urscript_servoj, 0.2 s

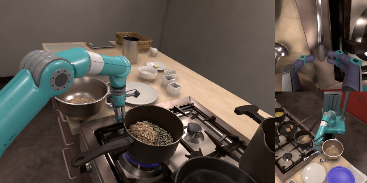R joints 18 49 62 -24 78 103, 548 -163 925, 5 -5 -100, -78 -63 0, 26, tips 0 -21 108, 10 19 109, -10 19 109. Torso joints 531. Camera -5 -336 1402, 85 16 -51, 26 -96 12
servoj([0.3062, 0.8500, 1.0852, -0.4216, 1.3541, 1.7925])
rq_move(193)
set_thumb([0.000, -0.021, 0.108])
set_index([0.010, 0.019, 0.109])
set_middle([-0.010, 0.019, 0.109])
set_torso([0.531])

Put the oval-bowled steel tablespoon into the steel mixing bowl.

servoj([0.3063, 0.8536, 1.0908, -0.4177, 1.3418, 1.7954])
set_thumb([0.000, -0.021, 0.109])
set_middle([-0.010, 0.020, 0.109])
